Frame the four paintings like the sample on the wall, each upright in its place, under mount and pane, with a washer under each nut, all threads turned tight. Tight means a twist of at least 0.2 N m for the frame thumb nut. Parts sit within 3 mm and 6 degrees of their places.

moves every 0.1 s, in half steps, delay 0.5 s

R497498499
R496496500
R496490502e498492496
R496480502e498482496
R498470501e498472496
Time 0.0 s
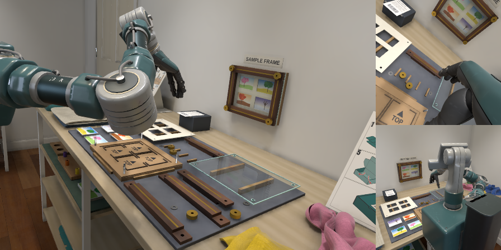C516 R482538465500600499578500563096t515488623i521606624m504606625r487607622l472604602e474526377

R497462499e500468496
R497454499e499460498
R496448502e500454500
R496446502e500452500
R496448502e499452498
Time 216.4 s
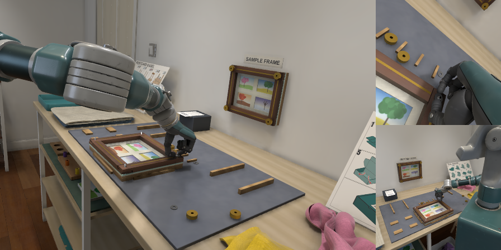C516 R500587456500600499579500561005t518532607i519559608m507545564r490542558l478541552e465515362

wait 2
Rt499502499i500497499
R497496499t500501500i500499500
Rt500499500i500501500
R497494499t500498500i500502500
Rt500497500i500503500
R497492499t500493501i499508500m500499504r500499503l500499502
R497478499t500493500i499509500m500499507r500497503l501497503
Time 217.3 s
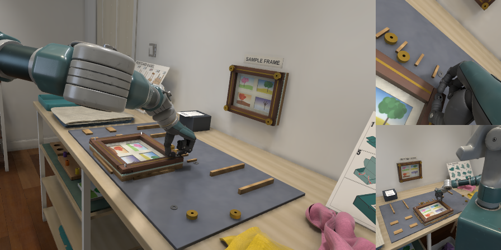C516 R500586456500600499579500561005t517532607i518559608m507545564r490542558l478541552e465515362

R498460496m500499507r500499506l501498505
R508452480t499498499m500500505
R522456458m500500503l500500503
R539472433m500500502r500500502
R549488417r500500502l500500502
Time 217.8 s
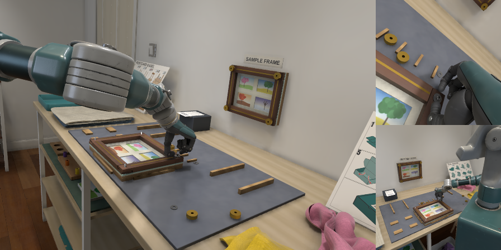C516 R500585456500600499579500561013t518527607i518565608m507544566r490541559l478540553e465515362

R554498408
R554498408502500499500
R554498408
R553500406
R554500408e480492472
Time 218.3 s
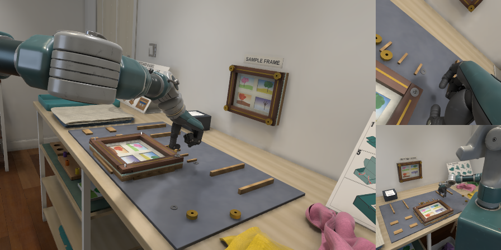C516 R506576446500600499579500561018t517523606i517570608m507543573r490540565l479539558e462511355

R554500408500502500500
R554498408
R553500406
R554502408
R549510417
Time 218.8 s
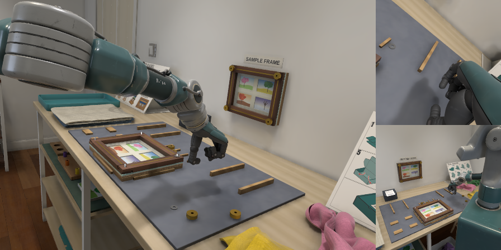C516 R520576422500600500579500561018t517523606i517570608m507543574r490540566l479539559e455505343

R536536441
R519560466
R507562488
R501546497499500498500
R496524502
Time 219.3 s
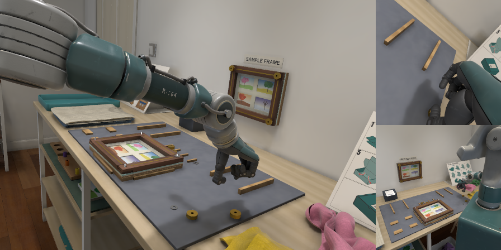C516 R534577398500600500580500560018t517523606i517570608m507543574r490540566l479539559e451504338

hold
hold
R496498502
hold
hold
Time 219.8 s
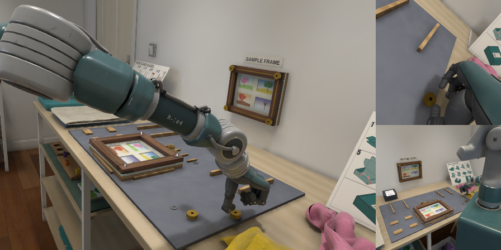C516 R539589392500600500579500561018t517523606i517570608m507543574r490540566l479539559e454507341

hold
R495498503
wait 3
R496500502
R495502503
R493506503
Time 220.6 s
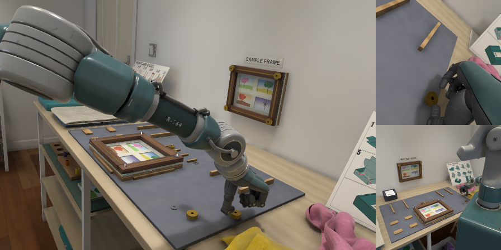C516 R538590392500600500579500561018t517523606i517570608m507543574r490540566l479539559e454507342

R493508503
R493510503
R495508503
R496508502
R498508501
R496510502
R496508502
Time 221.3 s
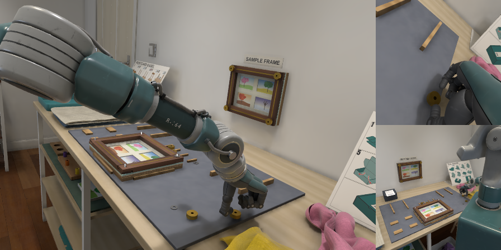C516 R538591392500600500579500561018t517523606i517570608m507543574r490540566l479539559e454507342

R496508502
R496508500
R496506500
R496498502i499500500
hold
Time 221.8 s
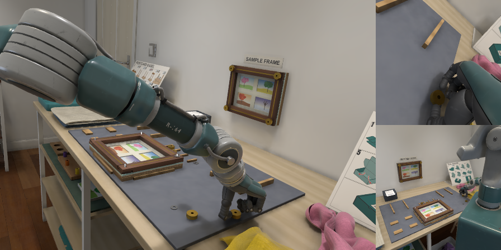C516 R538594393500600500579500561018t517523606i517570608m507543574r490540566l479539559e455508343

hold
hold
hold
hold
Rt500501500i500499500
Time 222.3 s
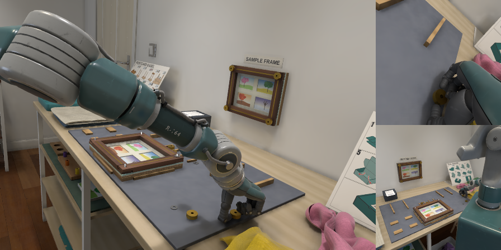C516 R538596393500600500579500561018t517523606i517570608m507543574r490540566l479539559e456508343

R496496500t501505500i501495500
hold
Ri501495500
Rt500502500i500495500
Rt500498499i500499499
Rt500501498i500497498m500500499r500500499l500501499
Rt500505497i501495497m500500497r500500497l501500497
Rt500506498l501500497
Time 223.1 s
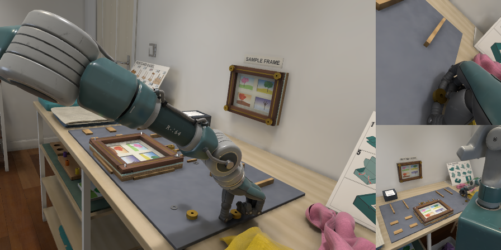C516 R538596393500600500579500561012t517527607i518566608m507543574r490540566l479539559e455508343

Rt500506499i501494498m500500497r500500497l501501497
Ri501493498m500500497r500500497l501500497
Rm500500497l500500498
Rt500506498m500500497r500500497l500500498
Ri501492497m500500497l500500498
